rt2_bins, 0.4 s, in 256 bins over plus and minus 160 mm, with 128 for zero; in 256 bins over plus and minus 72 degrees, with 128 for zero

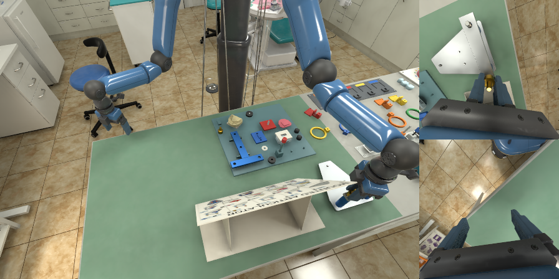R 492 -396 66, 0 0 -100, 0 100 0, 94. L 569 552 116, 0 0 -100, 100 5 0, 23. Base. Camera 957 211 761, -58 -21 -79, -29 96 -4

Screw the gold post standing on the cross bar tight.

0 128 128 128 128 128 128 0 129 128 128 128 128 58 152 128 128 128
